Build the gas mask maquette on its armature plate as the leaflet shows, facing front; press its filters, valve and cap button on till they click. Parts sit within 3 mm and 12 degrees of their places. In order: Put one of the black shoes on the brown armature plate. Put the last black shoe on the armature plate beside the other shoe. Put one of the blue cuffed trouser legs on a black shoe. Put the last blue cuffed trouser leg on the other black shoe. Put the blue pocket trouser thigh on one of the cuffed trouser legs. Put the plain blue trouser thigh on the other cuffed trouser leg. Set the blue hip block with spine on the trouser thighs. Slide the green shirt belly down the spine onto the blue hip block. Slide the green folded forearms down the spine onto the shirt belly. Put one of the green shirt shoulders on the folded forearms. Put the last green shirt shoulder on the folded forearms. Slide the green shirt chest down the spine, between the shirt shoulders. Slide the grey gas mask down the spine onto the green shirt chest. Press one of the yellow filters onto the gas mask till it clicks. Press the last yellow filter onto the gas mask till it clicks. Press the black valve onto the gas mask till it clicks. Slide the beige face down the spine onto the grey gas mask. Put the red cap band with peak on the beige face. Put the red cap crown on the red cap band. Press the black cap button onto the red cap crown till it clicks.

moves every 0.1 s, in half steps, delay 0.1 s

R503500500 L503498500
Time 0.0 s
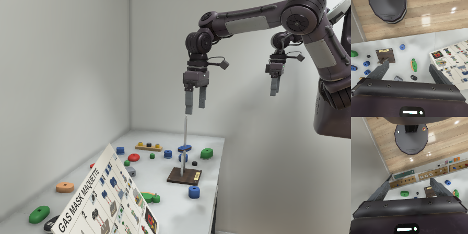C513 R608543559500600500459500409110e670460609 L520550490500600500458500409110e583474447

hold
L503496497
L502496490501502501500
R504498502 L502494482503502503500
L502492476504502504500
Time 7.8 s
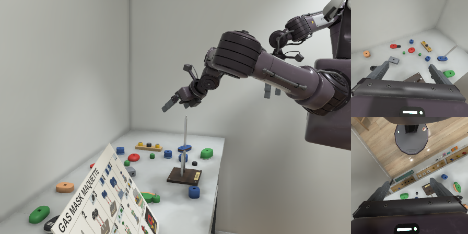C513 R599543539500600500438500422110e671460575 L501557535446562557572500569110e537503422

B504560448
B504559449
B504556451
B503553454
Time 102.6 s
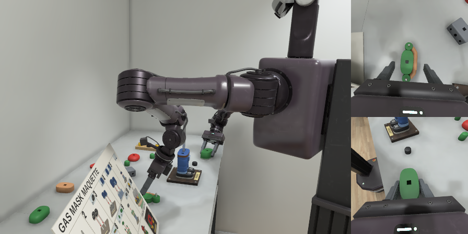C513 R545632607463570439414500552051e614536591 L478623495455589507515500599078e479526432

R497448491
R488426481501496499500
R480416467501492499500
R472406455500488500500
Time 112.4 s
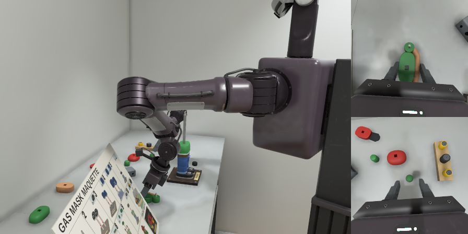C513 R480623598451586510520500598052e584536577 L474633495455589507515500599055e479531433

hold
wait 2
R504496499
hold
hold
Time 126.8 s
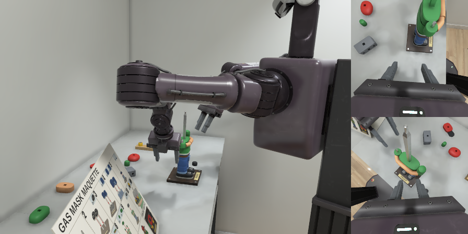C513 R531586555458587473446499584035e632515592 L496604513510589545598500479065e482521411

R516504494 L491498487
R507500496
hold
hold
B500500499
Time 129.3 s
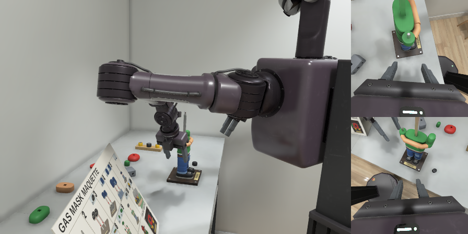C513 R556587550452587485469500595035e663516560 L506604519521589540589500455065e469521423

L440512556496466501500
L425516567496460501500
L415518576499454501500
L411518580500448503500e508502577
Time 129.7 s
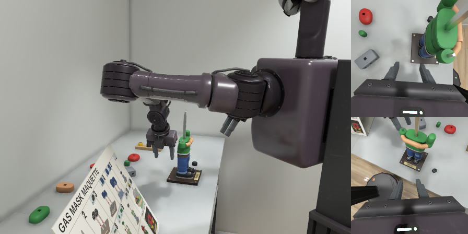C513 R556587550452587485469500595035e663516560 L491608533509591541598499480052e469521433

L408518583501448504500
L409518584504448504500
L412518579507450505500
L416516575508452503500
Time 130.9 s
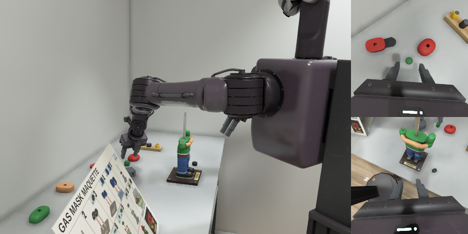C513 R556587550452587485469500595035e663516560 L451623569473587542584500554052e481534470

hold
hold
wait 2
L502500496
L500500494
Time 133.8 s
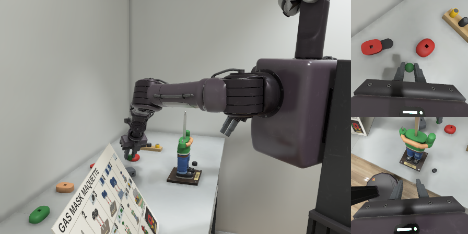C513 R556587550452587485469500595035e663516560 L453623570475587543587500550024e483535472

L577438436496528498500
L580440434497530497500
L582440432497532497500
L582440432499532499500
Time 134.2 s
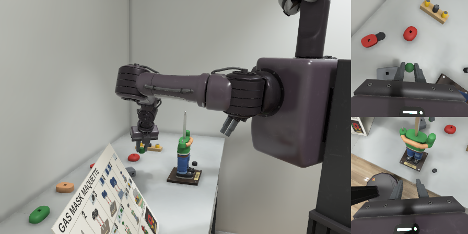C513 R556587550452587485469500595035e663515560 L469609556485588545595500531024e473524456

L583438434499530499500
L583438434499530499500
L582440435499530499500
L577442436500528500500e498478450
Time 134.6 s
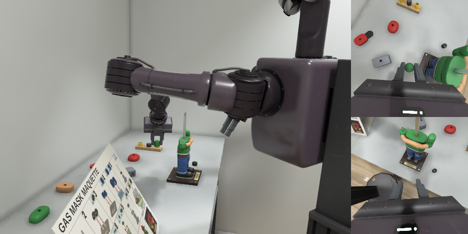C513 R556587550452587485469500595035e663515560 L487596542496588547600500508024e470519441

L572446442501526499500e500480456
L564454449501524499500
L557458455501522499500
L550466462501518499500
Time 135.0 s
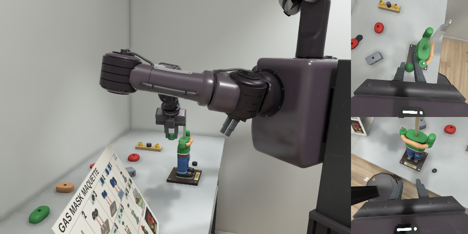C513 R556587550452587485469500595035e663515560 L502585530505587549599500489024e469515429

L542474472501516499500
L532492490500510500500
L518506505500504500500
L510508507500502500500
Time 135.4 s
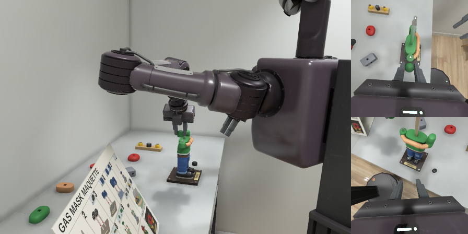C513 R556587550452587485469500595035e663515560 L510581526510587549598500480024e470515426

hold
hold
hold
L505504520
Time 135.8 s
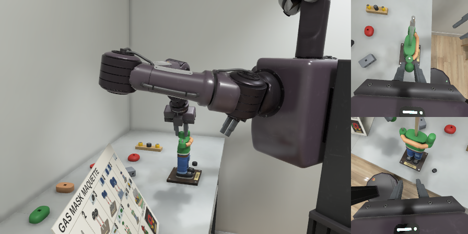C513 R556587550452587485469500595035e663515560 L510582527510587549598500479024e470515427

L508510539
L509522536
L506530521
L504528507503498500500
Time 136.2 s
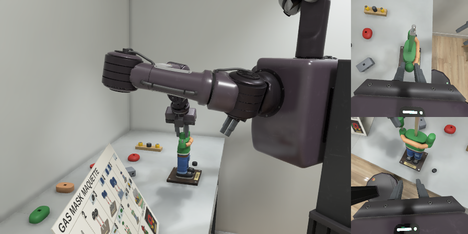C513 R556587550452587485469500595035e663515560 L511586534510587548598500479024e470515434

L501520499
L502510496
hold
hold
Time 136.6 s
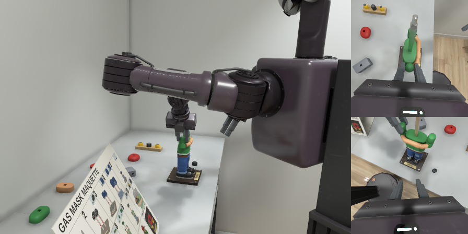C513 R556587550452587485469500595035e663515560 L511589534510586549598500480024e469517435

hold
L501498499500500500511
hold
hold
hold
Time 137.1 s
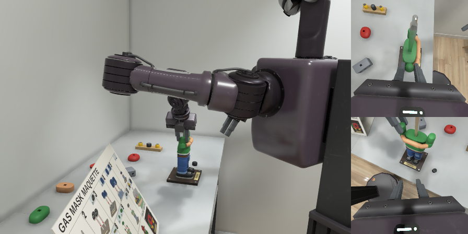C513 R556587550452587485469500595035e663515560 L512589534510586549598500480024e469517435

hold
hold
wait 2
L494480484
L481462471e501486466
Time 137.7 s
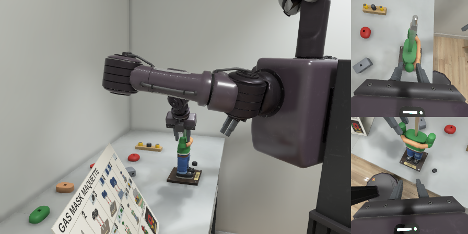C513 R556587550452587485469500595035e663515560 L512589534510586549598500480035e469517435

L453466461e501492442
L422484457500500500529
L400496457
L388504456
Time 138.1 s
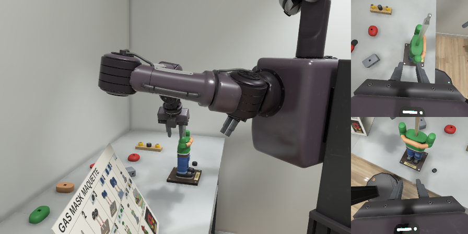C513 R556587550452587485469500595035e663515560 L501583527510586549598500480035e470516423

L387508457497500500500
L388510459
L388508459
L387510457
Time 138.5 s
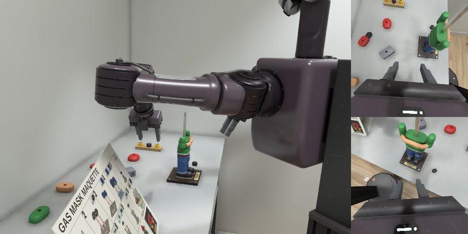C513 R556587550452587485469500595035e663515560 L476585518510587549598499480064e472521409

L388510456
L390512455499498501500
L393516452e499496501
L396520447e497494506
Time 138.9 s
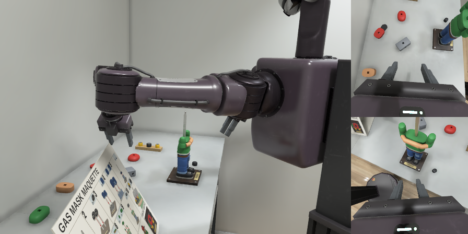C513 R556587550452587485469500595035e663515560 L451588508510587548598499480064e473523405

L400524440499498501500
L408534433499496501500
L414538427499496501500
L421542423
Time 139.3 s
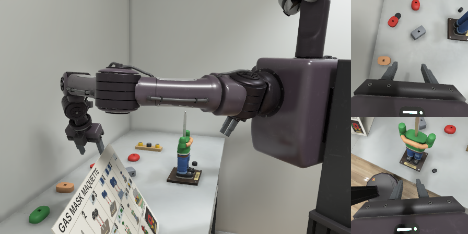C513 R556587550452587485469500595035e663515560 L428594495509587548598499482064e472523406

L427546421497496503500
L431550417
L438550418497496500500
L442546423497496500500
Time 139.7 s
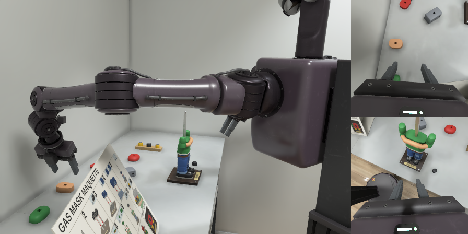C513 R556587550452587485469500595035e663515560 L411605477508588547599500484064e471524409

L450542432
L457538442497498503500e491518544
L468538453e494524538
L477534467500498503500e497536535
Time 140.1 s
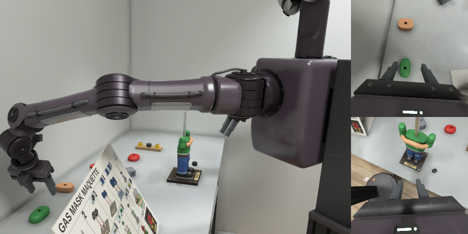C513 R555587550453587485469500595035e663516560 L399615462507589545599499486064e469528419

L491534481e499536525
L500530494e499526514
L503516497
L504502499
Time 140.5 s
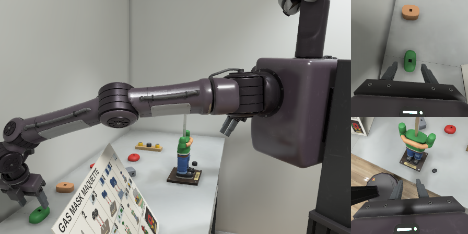C513 R556587550452587485469500595035e663516560 L396623458506589546599500486064e469534423

hold
hold
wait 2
L506496503
hold
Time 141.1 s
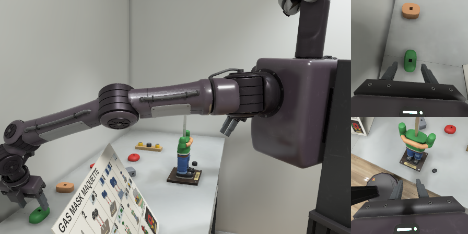C513 R556587550452587485469500595035e663516560 L396623458506589545599500487064e469535423

L506496500
hold
hold
L507520510
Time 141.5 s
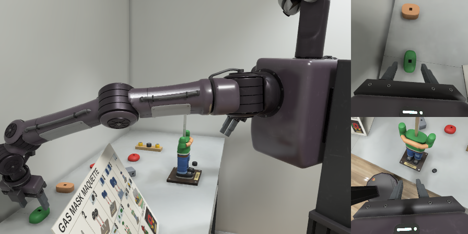C513 R556587550452587485469500595035e663516560 L396623458506589545599500486064e469534423

L509540519499500499500
L511542520
L506532516499500501460
L505518509500500503460
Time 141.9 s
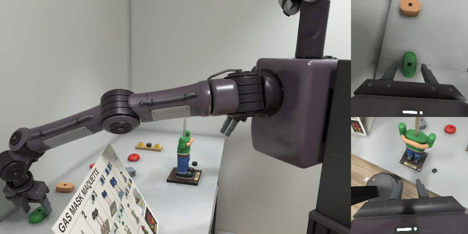C513 R556587550453587485469500595035e663516560 L397630461507589545599499486064e470539427

L506506503501500501460
L504498499500500500460
L503496500500500500460
L503496500500500500490
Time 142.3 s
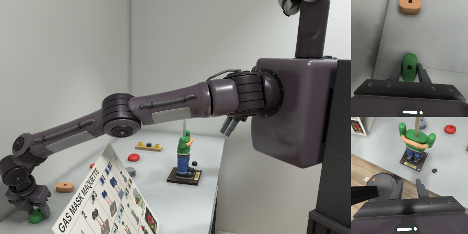C513 R556587550452587485469500595035e663516560 L397633463507589545599500486041e470541428

L504496499500500500490
L506496500500500500490
hold
L504496499
hold
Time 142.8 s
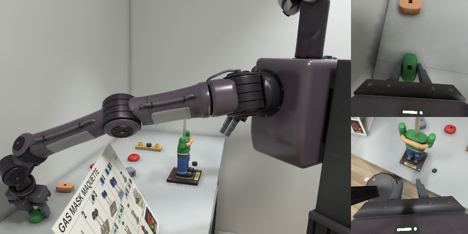C513 R556587550453587485469500595035e663516560 L397633463507589545599499486041e470541428

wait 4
L507496499
hold
hold
hold
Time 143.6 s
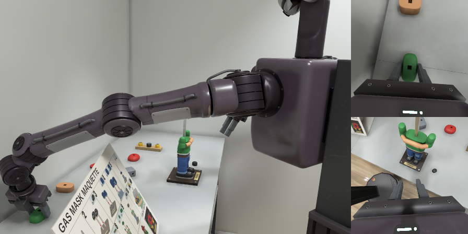C513 R556587550452587485469500595035e663516560 L397633463507589545599499486041e470541428

L508470503
L514442512
L527424529
L545418548
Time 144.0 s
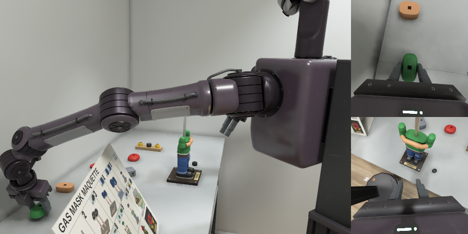C513 R555587550453587485469500595035e663516560 L398628464506589545599500486041e469536424

L556414563
L561412572
L564412575500502500500
L564412575
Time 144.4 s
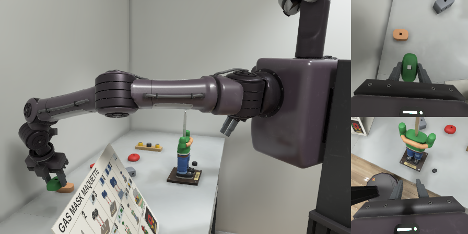C513 R556587550452587485469500595035e663516560 L408610477506589545599500486041e471525413

L568416573
L574418571
L582424565501502499500
L590428561
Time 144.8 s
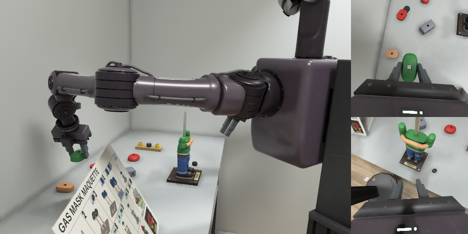C513 R556587550453587485469500595035e663516560 L423591493506589545599500486041e472522409

L597434557500502500500
L603438555
L607444551500502500500
L610448548501504499500e498478521
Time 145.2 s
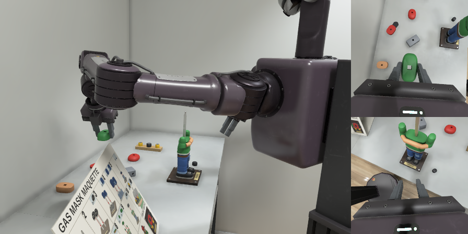C513 R556587550453587485469500595035e663516560 L443577506506589545599501485041e472520409

L613452543
L616454540500502500500
L617458538500504500500
L617460538
